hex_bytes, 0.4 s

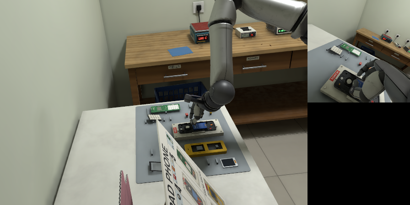R 77 552 809, -42 91 0, 4 2 100, 6, tips 14 26 90, 15 53 92, 5 37 62, -9 34 55. Base. Camera 1418, -5 50 87, 100 9 0

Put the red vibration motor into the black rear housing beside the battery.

80F8897BD7FB7F37CEE4A8007E580080181C801800800800800800800800800800
